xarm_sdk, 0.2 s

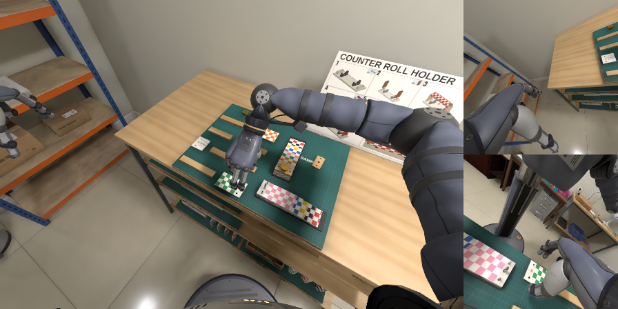R 420 -62 91, -3 1 -100, -82 57 3, 63, tips 15 7 125, 24 86 125, 7 86 125, -10 40 66, -21 39 59. L 449 414 270, 0 0 -100, -100 0 0, 96, tips 15 12 123, 23 -106 124, 6 -106 125, -10 -40 67, -21 -39 60. Base. Head -3 51. Camera 127 -4 560, 63 -4 -78, -6 -100 0
right.set_servo_cartesian([420.3, -62.2, 91.1, 178.4, -0.7, -124.5])
right.set_gripper_position(562)
right.move_thumb(15.0, 7.3, 124.6)
right.move_index(24.1, 85.7, 125.3)
right.move_middle(6.6, 85.8, 125.4)
right.move_ring(-9.6, 40.2, 65.6)
right.move_little(-21.5, 39.0, 59.2)
left.set_servo_cartesian([449.4, 414.1, 270.5, 179.9, 0.2, -89.9])
left.set_gripper_position(850)
left.move_thumb(15.1, 12.3, 123.0)
left.move_index(23.2, -105.6, 124.3)
left.move_middle(5.9, -106.2, 125.3)
left.move_ring(-9.9, -40.0, 66.5)
left.move_little(-21.0, -39.1, 60.0)
base.move(0.0, 0.0, 0.0)
head.move(-3.4, 51.1)

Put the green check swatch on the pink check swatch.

right.set_servo_cartesian([432.6, -26.6, 84.0, 178.5, -0.3, -124.5])
right.set_gripper_position(563)
right.move_thumb(15.0, 7.1, 124.6)
right.move_index(24.1, 85.9, 125.3)
right.move_ring(-9.6, 40.3, 65.9)
right.move_little(-21.3, 39.0, 59.3)
left.set_servo_cartesian([449.0, 414.0, 270.6, 179.9, 0.1, -89.9])
left.move_thumb(15.0, 12.0, 123.1)
left.move_index(22.6, -105.6, 124.2)
left.move_middle(5.5, -106.2, 125.3)
left.move_ring(-9.9, -40.2, 66.3)
left.move_little(-21.4, -39.2, 60.2)
